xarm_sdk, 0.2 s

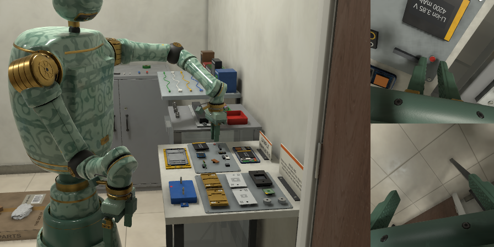R 373 -367 -9, -7 0 -100, 0 100 0, 110. L 487 337 34, -1 0 -100, -60 80 1, 19. Base. Camera 808 -1204 604, -27 91 -31, 96 28 -1
right.set_servo_cartesian([372.9, -366.9, -8.7, -179.9, -4.1, 180.0])
right.set_gripper_position(850)
left.set_servo_cartesian([486.9, 337.1, 33.6, 179.6, -0.2, -143.1])
left.set_gripper_position(146)
base.move(0.0, 0.0, 0.0)

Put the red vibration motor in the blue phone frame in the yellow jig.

right.set_servo_cartesian([372.8, -367.0, -8.9, -179.9, -4.1, 180.0])
left.set_servo_cartesian([487.0, 336.2, 32.4, 179.8, 0.0, -142.9])
base.move(0.0, 0.1, 0.0)
